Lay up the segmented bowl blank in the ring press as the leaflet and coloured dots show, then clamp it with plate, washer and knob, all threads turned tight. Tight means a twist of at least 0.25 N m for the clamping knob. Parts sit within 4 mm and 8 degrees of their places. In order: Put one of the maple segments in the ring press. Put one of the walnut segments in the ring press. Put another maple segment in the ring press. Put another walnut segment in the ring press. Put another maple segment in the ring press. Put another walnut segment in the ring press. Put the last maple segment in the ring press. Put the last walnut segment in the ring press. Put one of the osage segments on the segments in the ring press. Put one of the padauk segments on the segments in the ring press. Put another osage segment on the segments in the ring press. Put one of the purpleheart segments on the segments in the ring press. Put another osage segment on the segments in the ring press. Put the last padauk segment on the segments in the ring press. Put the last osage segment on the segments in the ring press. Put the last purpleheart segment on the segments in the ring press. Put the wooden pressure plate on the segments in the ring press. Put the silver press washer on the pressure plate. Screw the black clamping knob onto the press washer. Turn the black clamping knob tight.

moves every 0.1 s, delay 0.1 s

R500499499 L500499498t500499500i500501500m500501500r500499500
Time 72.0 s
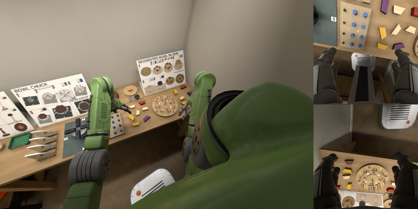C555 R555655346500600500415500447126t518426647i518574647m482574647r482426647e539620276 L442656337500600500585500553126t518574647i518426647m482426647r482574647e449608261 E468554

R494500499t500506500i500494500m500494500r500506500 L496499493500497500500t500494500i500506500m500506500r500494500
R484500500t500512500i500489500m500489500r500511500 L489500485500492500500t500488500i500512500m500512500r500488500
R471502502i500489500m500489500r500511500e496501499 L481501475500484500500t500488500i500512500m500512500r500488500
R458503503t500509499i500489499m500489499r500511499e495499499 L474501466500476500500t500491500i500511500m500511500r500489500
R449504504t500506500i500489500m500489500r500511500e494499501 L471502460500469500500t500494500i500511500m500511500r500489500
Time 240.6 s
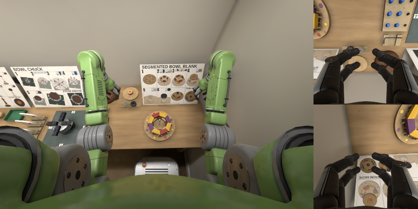C561 R568645344500600500400500499027t518478647i518521647m482521647r482479646e556610273 L435645344500600500400500500027t518522647i518478647m482478646r482521646e448608271 E500560

Re500500501 Le500501502
hold
hold
L503504508500502500500t500503500i500497500m500497500r500504500
L506511518500504500500t500508500i500492500m500492500r500509500
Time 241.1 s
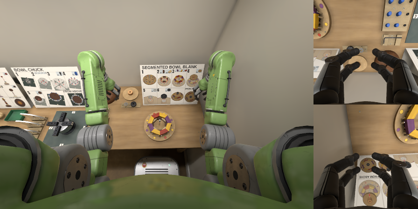C561 R567645344500600500400500499027t518478647i518521647m482521647r482479646e556609273 L436646345500600500400500501028t518522647i518478647m482478646r482522647e448608273 E500560

L510519530500508500500t500508500r500508500e501503524
L513524540500513500500
L516528547501517500500
L516530550502519500500
L516534549502520500500
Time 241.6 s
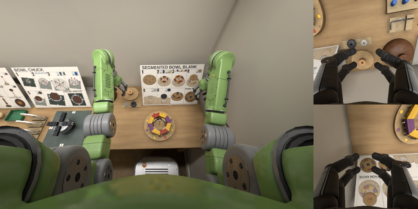C561 R567645344500600500400500499027t518478647i518521647m482521647r482479646e556609273 L443659366500600498403500525043t518530647i518471647m482471646r482530647e449610291 E500560

L515537545502520500500
L513540535502516500500
L509539524502512500500
L504533511502507500500
L501524503
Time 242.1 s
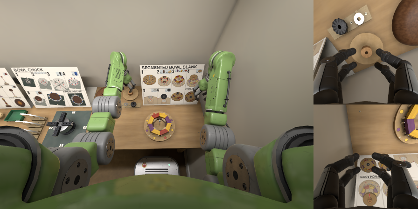C561 R567645344500600500400500499027t518478647i518521647m482521647r482479646e556609272 L448679382500600498413500549043t518530647i518470647m482470646r482530647e450609306 E500560

L500513499
L500504499
hold
hold
L499510499501501499500
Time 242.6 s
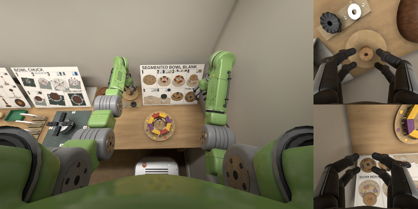C561 R567645344500600500400500499027t518478647i518521647m482521647r482479646e556609273 L448683383500600500413500549043t518530647i518470647m482470646r482530647e451610306 E500560

L498519500
L498518499
L499511499
L500507498
L500503499
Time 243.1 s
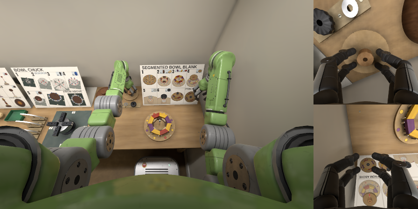C561 R568645344500600500400500499027t518478647i518521647m482521647r482479646e556609272 L448690383501600500413500550043t518530647i518470647m482470646r482530647e450612307 E500560

hold
L500499499
Lt500497500i500503500m500502500r500497500
Lt500491500i500509500m500508500r500492500
Lt500488500i500512500m500511500r500488500
Lt500495500i500504500m500505500r500495500
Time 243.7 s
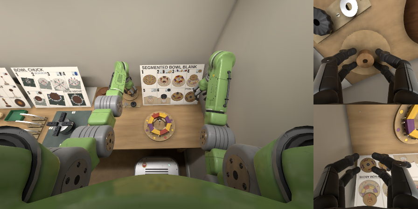C561 R567645344500600500400500499027t518478647i518521647m482521647r482479646e556609272 L448691383501600500413500550029t518522647i518477647m482476646r482524647e450612307 E500560

Lt500495498i500508497m500507498r500492498
Lt500490496i500515494m500514495r500485495
Lt500483493i500524490m500523491r500477490
Lm500522492r500478491
Lt500487495i500520492r500478491
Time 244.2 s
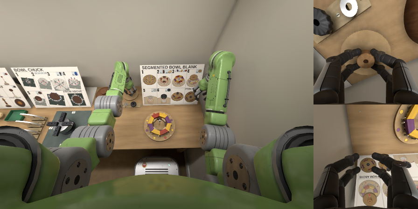C561 R567645344500600500400500499027t518478647i518521647m482521647r482479646e556609272 L448691383501600500413500550016t519516645i518484645m482483645r482518645e450612307 E500560

hold
Lr500479491
Lt499489496
hold
hold
hold
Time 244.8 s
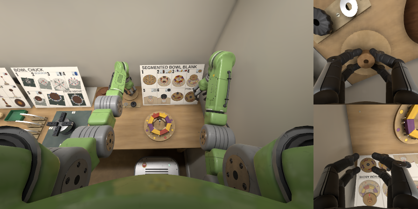C561 R567645344500600500400500499027t518478647i518521647m482521647r482479646e556609272 L448691383501600500413500550015t519515645i518484645m482483645r482518645e450612307 E500560

hold
L500498498
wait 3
L500488499
L500476497
L501463490
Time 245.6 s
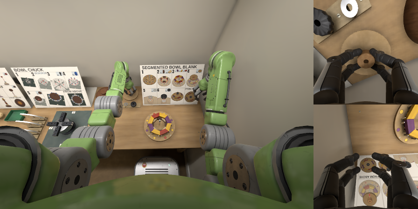C561 R568645344500600500400500499027t518478647i518521647m482521647r482479646e556609272 L448688383500600501413500550015t519515645i518484645m482483645r482518645e450612306 E500560

L501456480
L500458464
L501467450
L507477441
L516483441
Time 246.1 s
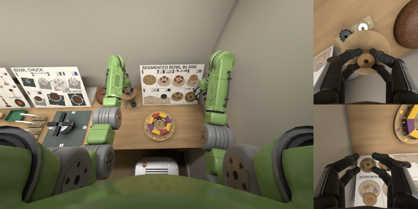C561 R567645344500600499400500499027t518478647i518521647m482521647r482479646e556609272 L448669367500600502413499550015t519515645i518484645m482483645r482518645e451617286 E500560

L528487445
L539489451
L547492458
L552493463498500500500
L553493464
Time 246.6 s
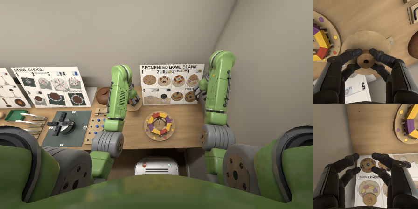C561 R567645344500600499400500499027t518478647i518521647m482521647r482479646e556609273 L469662340500600501413499550015t519515645i518484645m482483645r482518645e456620266 E500560

L554493464
L554494464i501519493m501519492r501478491
L553494465499500500500i501519493m501519492r501478491e508495488
L548496467i501519493m501520492r501478491e508493491
L542498471i501519492m501520492r501478491e507496494
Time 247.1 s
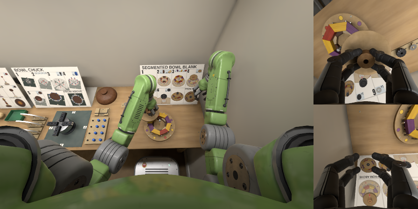C561 R567646344500600499400500499027t518478647i518521647m482521647r482479646e556610273 L497660322499600501413499550015t519515645i518484646m482483645r482518646e461620258 E500560

L531503479i501519492m501519492r501478491e506502497
L519506487i501519492m501519492r501478491
L509505493i501519492m501519492r501478491
Li501519492m501519492r501478491
Li502519492m502519492r502478491
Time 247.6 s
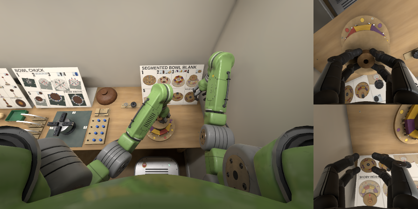C561 R567646344500600500400500499027t518478647i518521647m482521647r482479646e556610273 L506662316499600500413499550015t519515645i518484646m482483645r482518646e462621257 E500560

Li502519492m502519492r502478491
Li502519492m502519492r502478491
Li502519492m502519492r502478491
L499500499i502519492m502519492r502478491
Li502519492m502519492r502478491
L499500499i502519492m502519492r502478491
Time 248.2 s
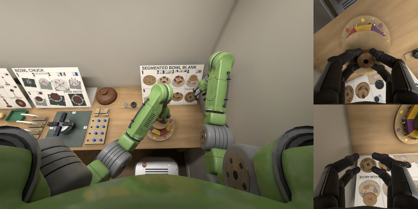C561 R567646344500600500400500499027t518478647i518521647m482521647r482479646e556610273 L506662316500600500413500550015t519515645i518484646m482483645r482518646e462621257 E500560

Lt498489496i502519492m502519492r502478491
Li502519492m502519492r502478491
Li502519492m502519492r502478491
L500500499i502519492m502519492r502478491
L499502499i502519492m502519492r502478491
L499504498i502519492m502519492r502478491
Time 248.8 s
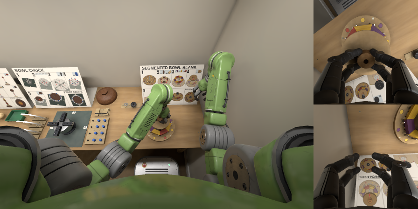C561 R567646344500600500400500499027t518478647i518521647m482521647r482479646e556610273 L506663316500600500413500550015t519516646i518485646m482483645r482518646e462621256 E500560

L499505498i502519492m502519492r502478491
L500505499i502519492m502519492r502478491
L500505499i502519492m502519492r502478491
L499505499i502519492m502519492r502478491
L499506499i502519492m502519492r502478491
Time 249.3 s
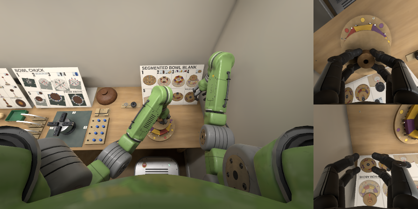C561 R567646344500600500400500499027t518478647i518521647m482521647r482479646e556610273 L506666316500600500413500550015t519516646i518485646m482483645r482518646e462623256 E500560

L500506500i502519492m502519492r502478491
L500504500i502519492m502519492r502478491
L499504499i502519492m502519492r502478491
L499505499i502519492m502519492r502478491
L500505499i502519492m502519492r502478491
